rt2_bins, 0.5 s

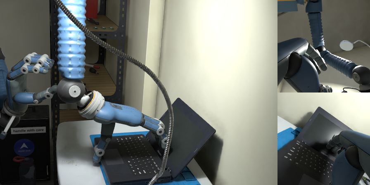R 702 -353 728, 24 0 -97, 97 4 24, 154, tips 26 -43 181, 37 185 187, 7 185 189, -22 186 183. L 433 -206 941, 80 -50 32, 40 6 -91, 53, tips 26 -35 198, 37 -114 199, 7 -115 199, -22 -115 194. Camera 430 -1390 1310, 25 91 -33, 97 -24 7

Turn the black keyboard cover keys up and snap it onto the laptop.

0 120 141 137 127 162 128 0 128 128 128 128 113 135 128 113 134 128 113 134 128 128 128 128 128 128 167 128 128 128 128 128 128 128 128 128 128 128 128
